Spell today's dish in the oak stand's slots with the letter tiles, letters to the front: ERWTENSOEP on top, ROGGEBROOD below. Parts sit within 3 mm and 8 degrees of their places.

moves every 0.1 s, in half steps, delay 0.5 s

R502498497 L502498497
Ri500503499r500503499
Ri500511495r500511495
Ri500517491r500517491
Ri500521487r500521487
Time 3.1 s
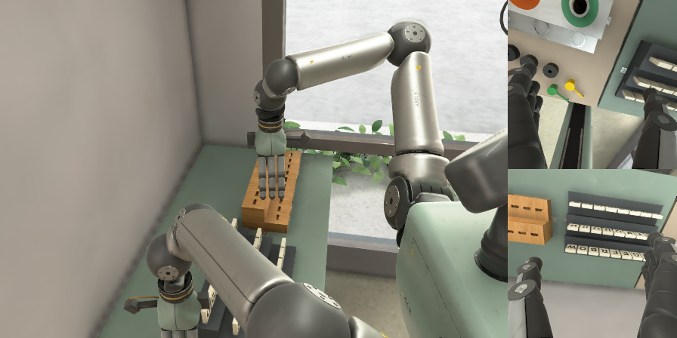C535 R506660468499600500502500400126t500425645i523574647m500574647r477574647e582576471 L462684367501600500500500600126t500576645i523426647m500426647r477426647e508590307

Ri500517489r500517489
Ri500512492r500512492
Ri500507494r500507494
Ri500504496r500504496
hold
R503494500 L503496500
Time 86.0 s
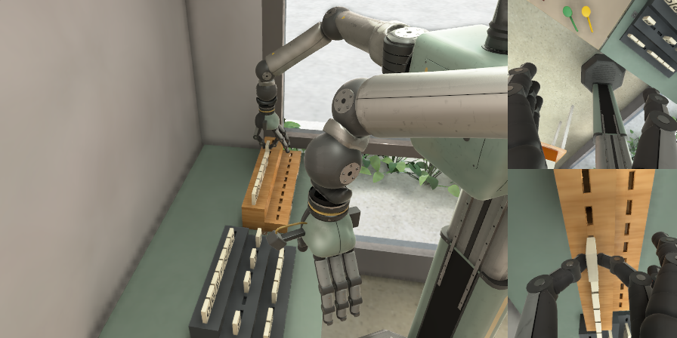C535 R507712589500600500598500480006t500487644i523578645m500511646r477581644e564593574 L524637366500600501470500595126t500576645i523426647m500426647r477426647e582538324

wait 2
R503504500
R503512500
R503516500
R503514500
R502512499
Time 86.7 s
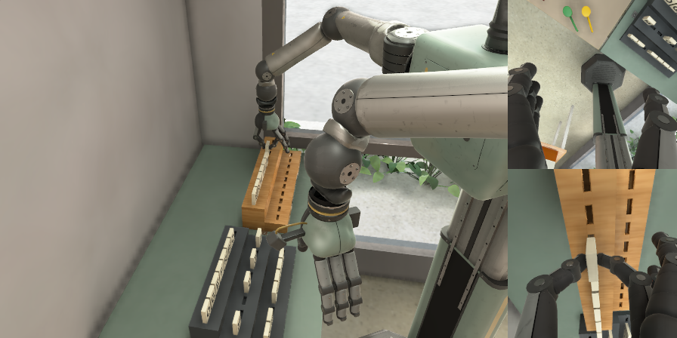C535 R507712589500600500598500480006t500487644i523578645m500511646r477581644e564593574 L524637366501600501470500595126t500576645i523426647m500426647r477426647e582538324

R503510498
R503508498
R503506500
R502504499
hold
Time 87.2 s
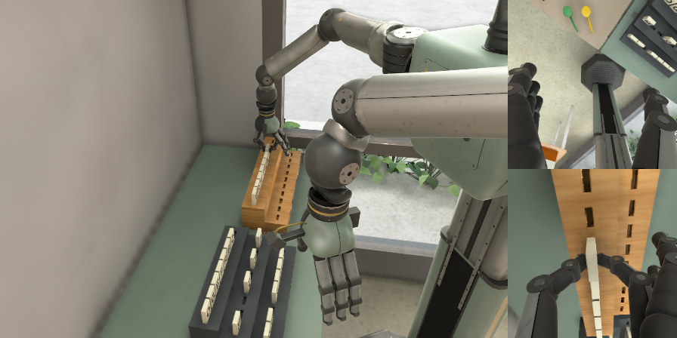C535 R507716589500600500598500480006t500487644i523578645m500511646r477581644e562594573 L524637366501600501470500595126t500576645i523426647m500426647r477426647e582538324

hold
hold
R503498500t500507498m500489496
R503496500t500499500m500499500
Rm500501500
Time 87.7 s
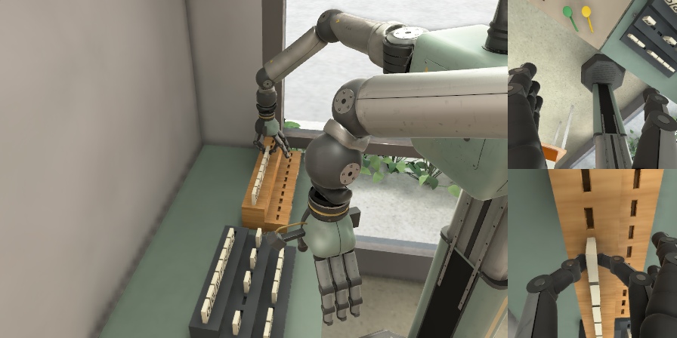C535 R507719589500600500598500480006t500487644i523578645m500511646r477581644e560595572 L524637366500600501470500595126t500576645i523426647m500426647r477426647e582538324

hold
R503498498t500499499m500500499
Rt500499500i500502499m500501500r500501499
Rt500496500m500504500
R502494499t500495500m500505500
R502484499t500496500i500504498m500503500r500504498
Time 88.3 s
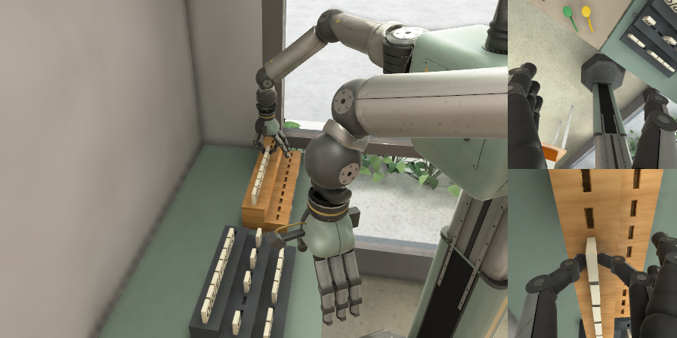C535 R507718589500600500598500480010t500486644i523578645m500513646r477581644e560595572 L524637366501600501470500595126t500576645i523426647m500426647r477426647e582538324

R503468498i500511494m500502500r500511494
R504448495i500513492r500515490
R503436490t500499501i500516490r500513491
R504440472i500511493r500511492
R505458451r500508494
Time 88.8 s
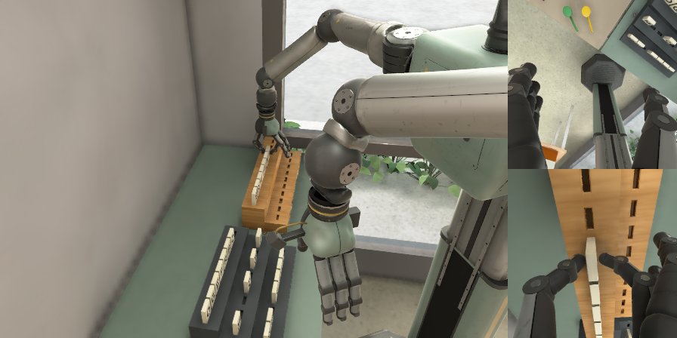C535 R507718589500600500598500480017t500482644i523579644m500517646r477581643e560595572 L524637366501600501470500595126t500576645i523426647m500426647r477426647e582538324

R506478425i500506496m500501500
R507498407i500505496r500502498
R507512397
R507520397
R507522397r500503498
